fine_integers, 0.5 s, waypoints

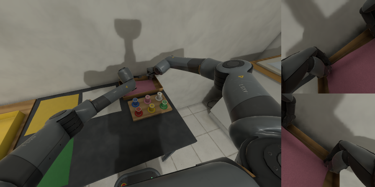R 748 -223 18, 13 1 -99, 99 10 13, 0, tips 16 40 122, 24 48 124, 6 47 123, -14 43 56. L 727 -29 21, 14 2 -99, -98 -10 -14, 0, tips 19 -46 121, 25 -62 124, 6 -48 123, -14 -43 56. Base. Head -12 48. Camera 127 -16 554, 65 -14 -74, -21 -98 0
74828,-22291,1750,20403,22636,1376,0,1618,4030,12194,2352,4765,12400,560,4713,12321,-1355,4270,5623,72657,-2879,2148,-22478,20286,-1364,0,1925,-4631,12083,2491,-6225,12381,560,-4839,12254,-1353,-4255,5639,0,0,0,-2079,8391

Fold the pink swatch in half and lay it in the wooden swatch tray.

74831,-22283,1567,20404,22649,1353,2462,1637,2605,12371,2496,6650,12472,560,6720,12500,-1332,4115,6651,72656,-2900,1938,-22475,20289,-1363,2740,1701,-2499,12320,2502,-6762,12442,560,-6873,12384,-1331,-4102,6613,-8,0,-1,-2067,8388
